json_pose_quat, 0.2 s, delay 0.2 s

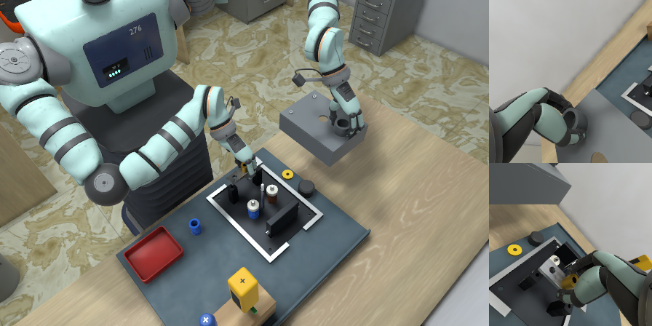R 420 81 128, 0 0 -100, 100 -1 0, 21, tips 13 23 104, 18 56 105, 3 57 105. L 544 290 225, -2 0 -100, -100 0 2, 32, tips 12 -17 104, 17 -61 105, 3 -62 105. Base. Camera 864 -262 877, -49 37 -79, 66 75 -5
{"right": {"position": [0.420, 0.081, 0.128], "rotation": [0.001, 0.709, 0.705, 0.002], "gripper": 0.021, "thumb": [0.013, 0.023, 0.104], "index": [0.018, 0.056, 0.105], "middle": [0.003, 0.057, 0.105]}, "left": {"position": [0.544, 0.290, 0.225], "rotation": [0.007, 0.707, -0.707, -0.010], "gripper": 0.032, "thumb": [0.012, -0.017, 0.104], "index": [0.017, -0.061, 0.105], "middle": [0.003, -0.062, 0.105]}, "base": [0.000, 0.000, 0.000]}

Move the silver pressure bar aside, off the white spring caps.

{"right": {"position": [0.417, 0.080, 0.099], "rotation": [0.000, 0.710, 0.704, 0.000], "gripper": 0.023, "thumb": [0.013, 0.022, 0.104], "index": [0.018, 0.057, 0.105], "middle": [0.003, 0.058, 0.105]}, "left": {"rotation": [0.009, 0.707, -0.707, -0.012], "gripper": 0.017, "thumb": [0.016, -0.047, 0.093], "index": [0.017, -0.041, 0.099], "middle": [0.003, -0.052, 0.102]}}
